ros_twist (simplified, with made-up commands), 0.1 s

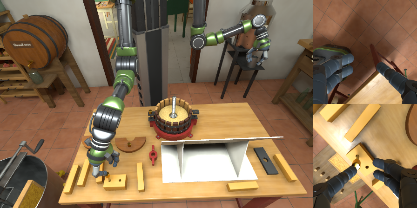R 511 -558 130, 0 -1 -100, -46 89 -1, 28, tips 0 -23 145, 12 22 147, -12 22 147. L 382 498 214, 0 0 -100, 100 8 0, 40, tips 0 29 146, 12 -27 147, -12 -28 147. Base. Camera 858 -521 730, -64 36 -68, 52 85 -3

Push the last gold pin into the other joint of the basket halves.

right_twist: {linear: {x: 0.007, y: -0.030, z: -0.003}, angular: {x: 0.00, y: 0.00, z: 0.00}}
right_gripper: {position: 0.028}
right_thumb: {thumb_x: 0.000, thumb_y: 0.000, thumb_z: 0.000}
right_index: {index_x: 0.000, index_y: 0.000, index_z: 0.000}
right_middle: {middle_x: 0.000, middle_y: 0.000, middle_z: 0.000}
left_twist: {linear: {x: 0.000, y: 0.000, z: 0.000}, angular: {x: 0.00, y: 0.00, z: 0.00}}
left_gripper: {position: 0.040}
left_thumb: {thumb_x: 0.000, thumb_y: 0.000, thumb_z: 0.000}
left_index: {index_x: 0.000, index_y: 0.000, index_z: 0.000}
left_middle: {middle_x: 0.000, middle_y: 0.000, middle_z: 0.000}
cmd_vel: {linear: {x: 0.000, y: 0.000}, angular: {z: 0.00}}
